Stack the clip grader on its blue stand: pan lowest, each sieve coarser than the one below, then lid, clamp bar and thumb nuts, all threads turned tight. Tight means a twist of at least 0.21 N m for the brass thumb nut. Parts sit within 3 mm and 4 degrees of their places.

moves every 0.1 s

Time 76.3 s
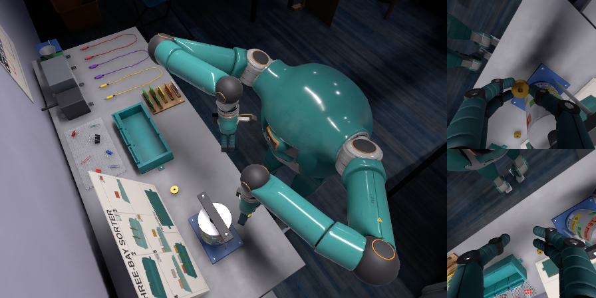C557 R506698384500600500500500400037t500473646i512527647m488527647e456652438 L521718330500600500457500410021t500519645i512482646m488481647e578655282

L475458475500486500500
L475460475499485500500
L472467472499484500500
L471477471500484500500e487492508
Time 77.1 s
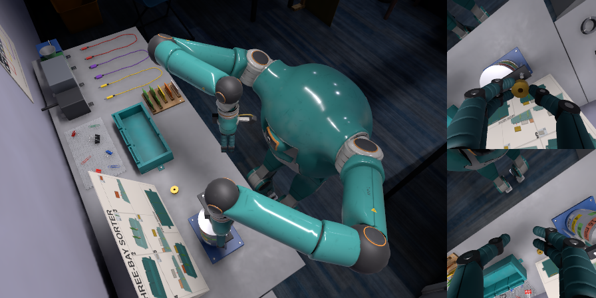C557 R506698384500600500500500400037t500473646i512527647m488527647e456652438 L502699312501600500492500400021t500519645i512482646m488481647e572649287

hold
hold
hold
L505504499
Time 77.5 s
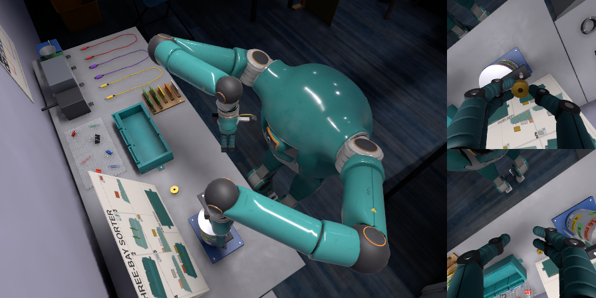C557 R506698384500600500500500400037t500473646i512527647m488527647e456652438 L502699312500600500492500400021t500519645i512482646m488481647e572649287

L510508499
L509509499
L504508499
L501507500
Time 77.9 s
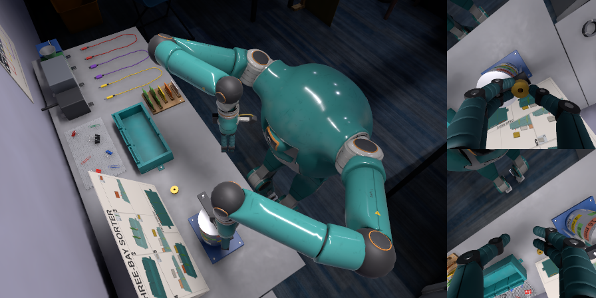C557 R506698384500600500500500400037t500473646i512527647m488527647e456652438 L505703311500600500492500400021t500519645i512482646m488481647e575651285

L500507500
hold
hold
hold
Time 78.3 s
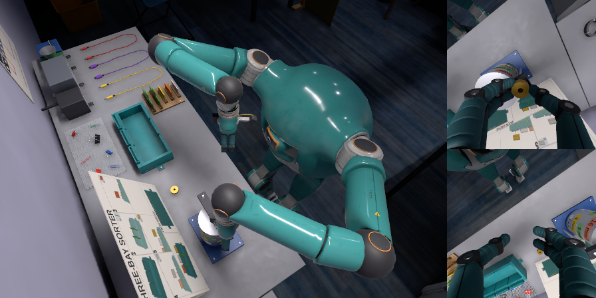C557 R506698384500600500500500400037t500473646i512527647m488527647e456652438 L505704311500600500492500400021t500519645i512482646m488481646e575651285

L499501500500522500500t500488496i500509498m500510497
L499501500500545500500t500487495
L499501500500554500500i500510497
L499500501500554499500e499504499
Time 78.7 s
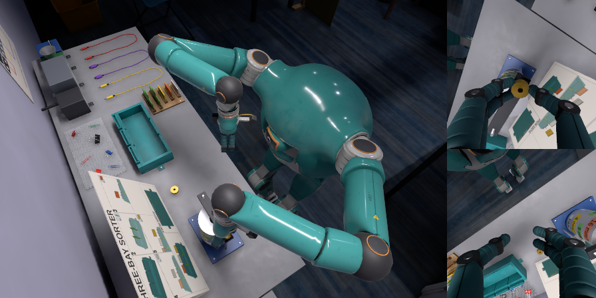C557 R506698384500600500500500400037t500473646i512527647m488527647e456652438 L505704311500600500436500423021t500519645i512482647m488481646e574654284

L499500501500554499500
R500500500 L499500501500555500500
L500500501500554500500
L500500501499554500500
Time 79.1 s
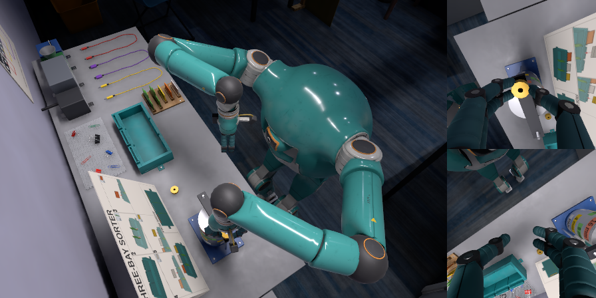C557 R506698384500600500500500400037t500473646i512527647m488527647e456652438 L505704312500600500400500492021t500519645i512482647m488481646e573656283

L500500501500554500500e499504499
L500500501500554500500
L500500501500554500500
L500500501500554500500
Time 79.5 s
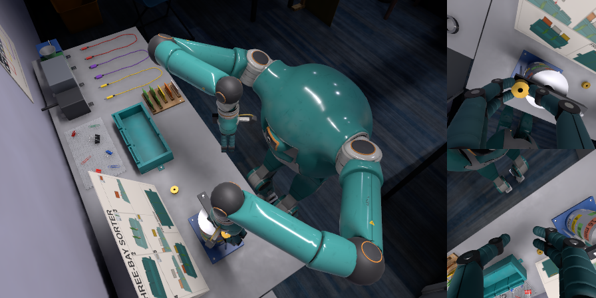C557 R506698384500600500500500400037t500473646i512527647m488527647e456652438 L505704312500600500425500566021t500519645i512482647m488481647e573659283

L501500501500554500500e500503499
L501500501500554500500
L501500501500554500500
L501500501500554499500
